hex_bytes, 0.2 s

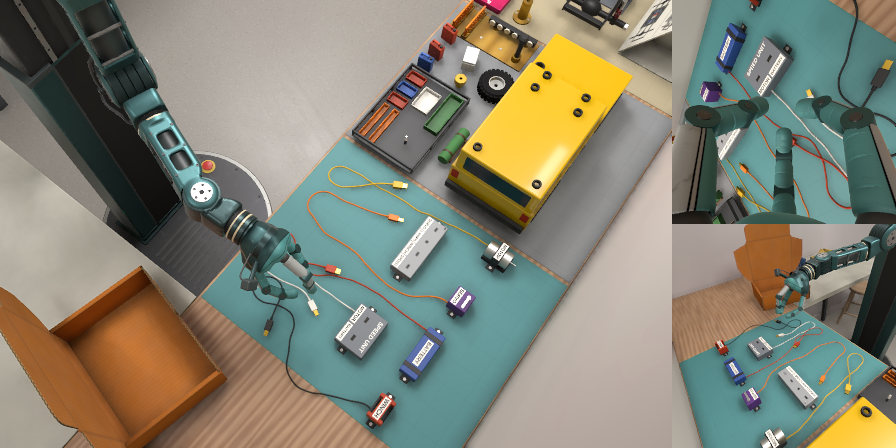R -66 1142 365, 55 75 -37, -62 66 41, 30, tips 0 -26 152, 19 11 152, -19 11 152. Base. Camera 2056, 0 92 39, 100 0 0

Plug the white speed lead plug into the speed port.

8067F67FD813818832E5A8008657D976A7A67BC8967A77BC800800800
